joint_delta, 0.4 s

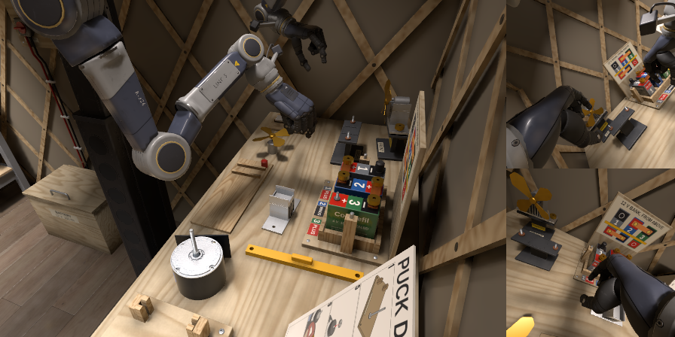R joints -20 23 -48 97 -17 -93 75, 386 108 159, 4 17 -98, 99 -13 1, 19, tips 15 23 125, 15 70 126, 6 44 74, -10 40 66, -21 39 59. L joints 20 99 131 116 -59 -115 -164, 364 346 260, 48 -21 -85, -78 35 -52, 31, tips 15 -15 125, 15 -78 125, 6 -43 74, -10 -41 66, -22 -39 59. Torso joints 710. Base. Camera 579 -625 574, -34 75 -57, 92 38 -5

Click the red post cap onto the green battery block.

R439475411522483449468501t500500500i500500500m500500500r500500499l500500500 L500500501500501501500499t500501500i500500500m500499499r500500499l500500499 B500500500
